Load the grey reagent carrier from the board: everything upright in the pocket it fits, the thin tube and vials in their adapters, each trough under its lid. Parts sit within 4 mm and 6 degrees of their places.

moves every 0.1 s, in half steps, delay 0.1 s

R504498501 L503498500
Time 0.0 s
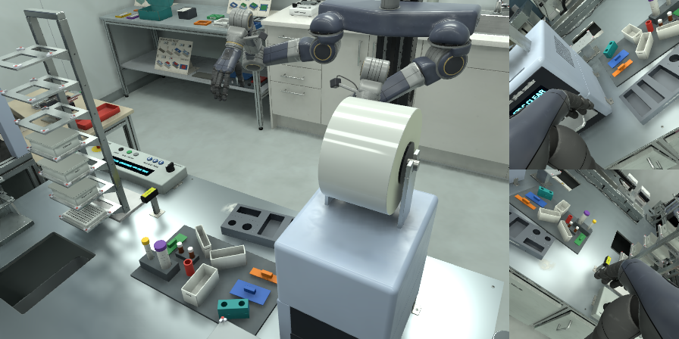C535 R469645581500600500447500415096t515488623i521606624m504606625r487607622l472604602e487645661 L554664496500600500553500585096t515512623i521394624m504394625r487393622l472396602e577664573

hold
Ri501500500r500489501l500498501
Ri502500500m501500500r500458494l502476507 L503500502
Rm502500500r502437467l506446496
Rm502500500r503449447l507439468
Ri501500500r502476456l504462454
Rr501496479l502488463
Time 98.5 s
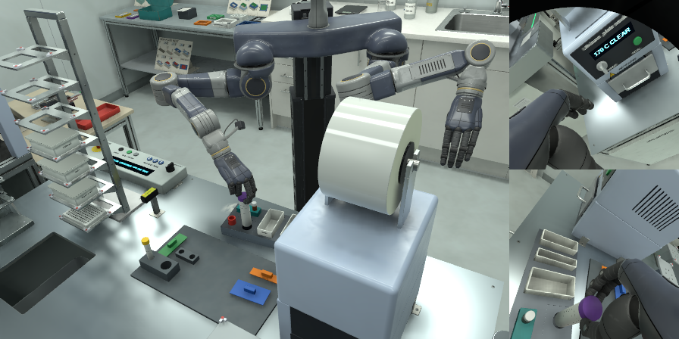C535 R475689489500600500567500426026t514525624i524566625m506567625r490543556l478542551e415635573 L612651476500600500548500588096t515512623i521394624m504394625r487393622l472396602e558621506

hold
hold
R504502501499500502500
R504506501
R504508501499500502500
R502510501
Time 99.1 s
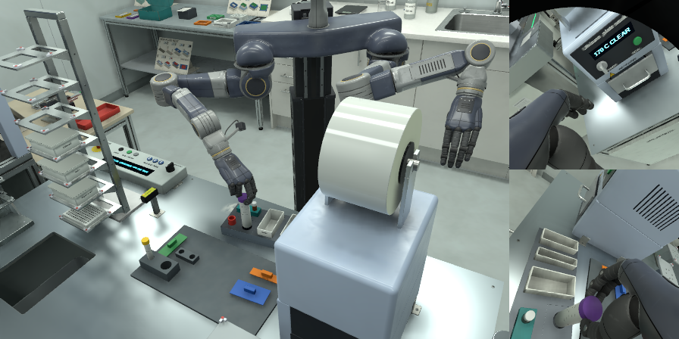C535 R476690489500600499567500426026t514525624i524566625m506567625r490543556l478542551e415636572 L612651476500600500548500588096t515512623i521394624m504394625r487393622l472396602e558621506

R503510502
R500510503
R500510503t503519495m501490496
R502510501
R502510501
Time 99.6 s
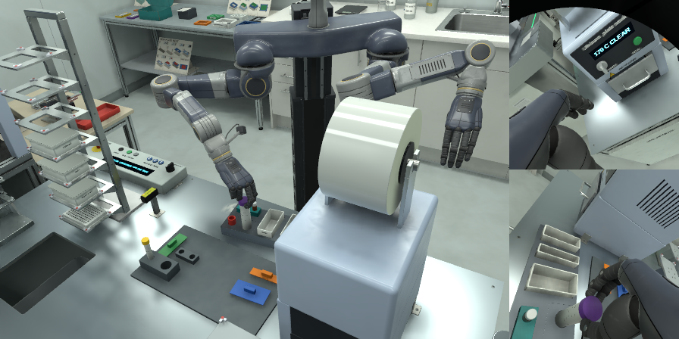C535 R476693489499600499567500426026t514525624i524566625m506567625r490543556l478542551e415638572 L612651476500600500548500588096t515512623i521394624m504394625r487393622l472396602e558621506

R502510501
R502508501
R503508502
R502510504
R502510504
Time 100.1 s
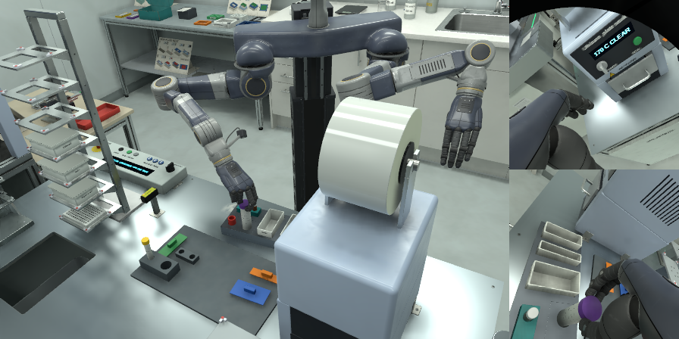C535 R476696489499600499567500426026t515525624i524566625m507567625r490543556l478542551e415640572 L612651476500600500548500588096t515512623i521394624m504394625r487393622l472396602e558621506

R502506501
hold
hold
Rt501517495i498492498m499492497
Rt500507499i499497500m500496499
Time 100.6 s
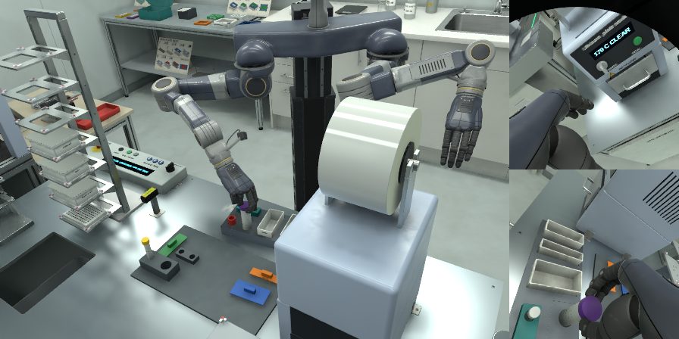C535 R476697489499600499567500426026t515525624i524566625m507567625r490543556l478542551e415640572 L612651476500600500548500588096t515512623i521394624m504394625r487393622l472396602e558621506

Rt500499500i500501500m500501500
Rt500498500i501502500m501502500
Rt500497500i500503500m500503500
Rt500496500i500504500m500504500
Rt500495500i500506500m500507500r500498504l500499503
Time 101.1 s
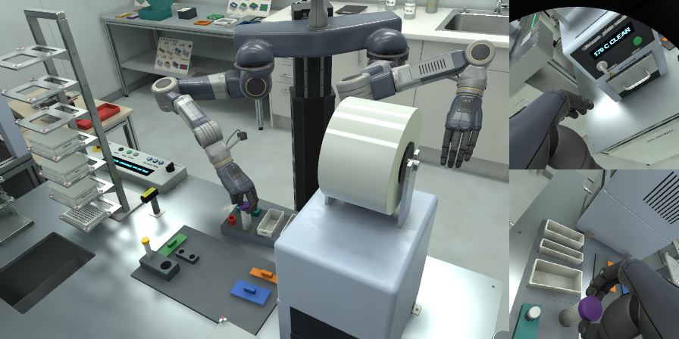C535 R476698489499600499567500426034t515521624i524570625m507570625r490543556l478542551e415640572 L612652476500600500548500588096t515512623i521394624m504394625r487393622l472396602e558621506

Rt500497500m500505500r500499504
Rr500498507l501498506
Rm499501500l501499504
Ri500501500r500500504l500500503
Rr500500502l500500502
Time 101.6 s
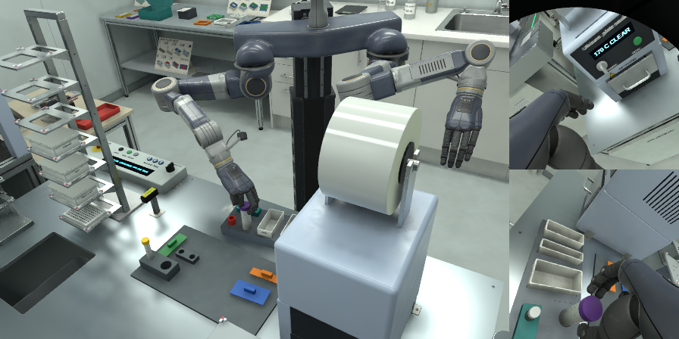C535 R476698489499600499567500426042t514518624i524575625m506575625r490541564l478540557e415640572 L612651476500600500548500588096t515512623i521394624m504394625r487393622l472396602e558621506

Rr500500502
hold
Rr500500502l501500501
hold
R500488503e498488499
R499476502l500499501e497482500
R479468491500508500500e498484506
R453466482500516500500e500486510
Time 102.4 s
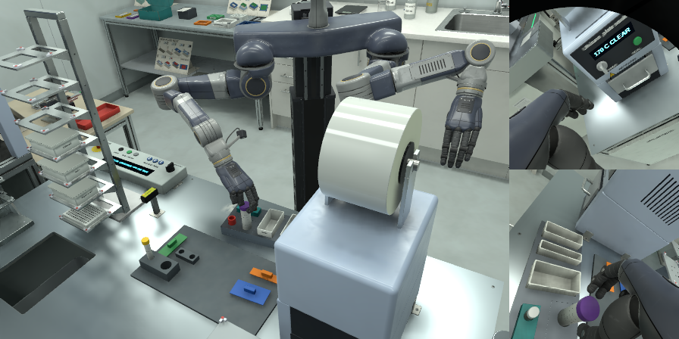C535 R475694489499600499567500426042t515518624i524575625m506576625r490541566l479539559e415637573 L612651476500600500548500588096t515512623i521394624m504394625r487393622l472396602e558621506

R430474473500522500500e500486513
R414486467500528500500e501492508
R409494465500530500500e501498506
R409498465500530500500e500500500
R409498465500530500500e499498494
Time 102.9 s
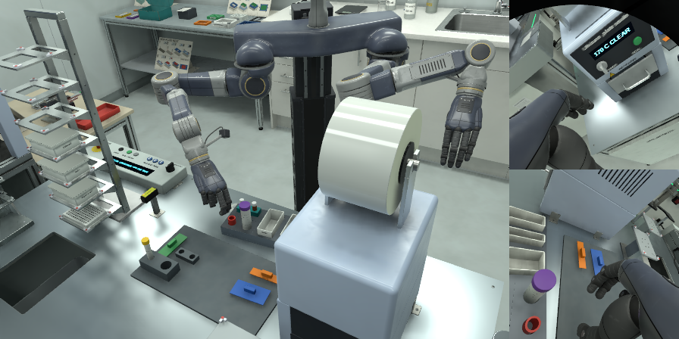C535 R453690480500600500547500412042t515518624i524575625m506576625r490541566l478539560e415636576 L612651476500600500548500588096t515512623i521394624m504394625r487393622l472396602e557621506

R411496464500530500500e498492486
R411498464500530503500
R409498465500530503500
R409498465499530502500
R410502466500530500500e499496469
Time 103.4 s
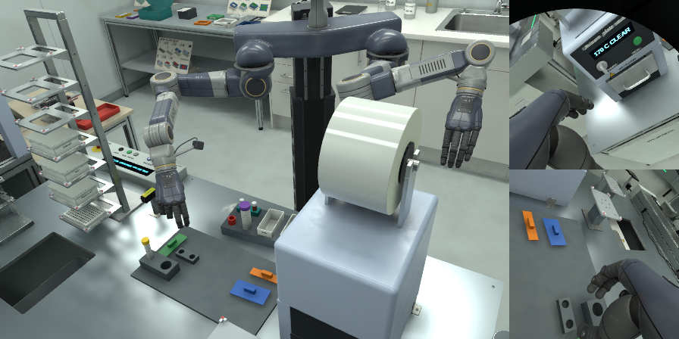C535 R427690469500600500520500402042t515518624i524575625m506576625r490541566l478539560e415635571 L612651476500600500548500588096t515512623i521394624m504394625r487393622l472396602e558621506

R414504467500530500500e499492469
R422506470499526502500e500498467
R445508480499518502500
R469510488499512502500
R487508497
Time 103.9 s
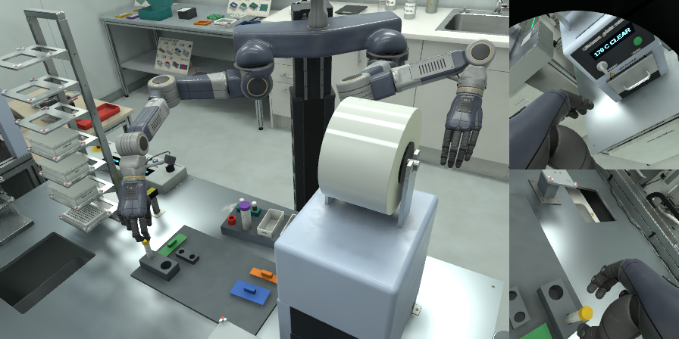C535 R407692461500600501497501400042t515518624i524575625m506576625r490541566l478539560e415635564 L612651475500600500548500588096t515512623i521394624m504394625r487393622l472396602e558621506

R497500500
hold
hold
R503504502
R503512502
